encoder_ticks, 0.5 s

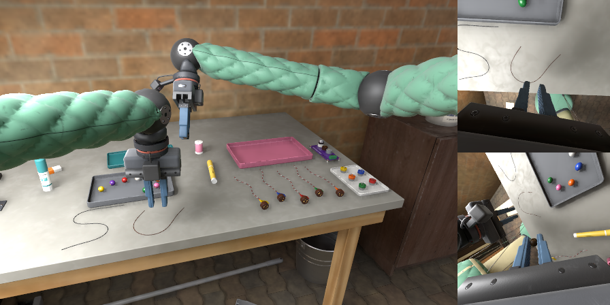R joints 57 49 -52 87 102 -101 1, 794 -332 173, -32 46 -83, 47 -68 -56, 15. L joints 83 9 -100 87 84 -79 -150, 742 -183 75, -1 1 -100, -75 -66 0, 18. Torso joints 734. Camera 282 193 480, 52 -73 -44, -81 -58 1
2702,2606,1456,3038,3213,893,2057,15,2995,2153,910,3042,2998,1152,346,18,734

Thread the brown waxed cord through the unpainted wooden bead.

2669,2600,1572,2927,3370,1027,2223,0,2962,2117,888,3003,2973,1184,127,18,734
